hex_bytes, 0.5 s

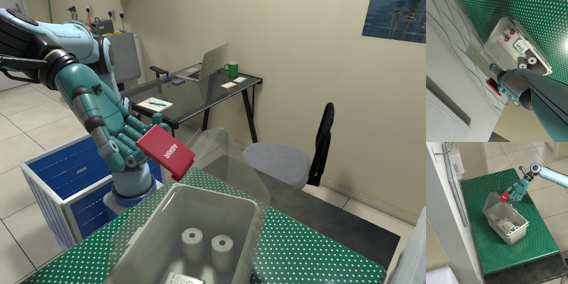R -84 186 377, 96 -15 -22, 11 98 -19, 0, tips 77 113 95, 27 95 124, 6 100 132, -16 93 126, -38 81 108. Camera 1553, -1 54 84, 100 2 0

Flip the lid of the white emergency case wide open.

8A2759D139D28387C7FFF80080080080D80E802800800800800800800800800800
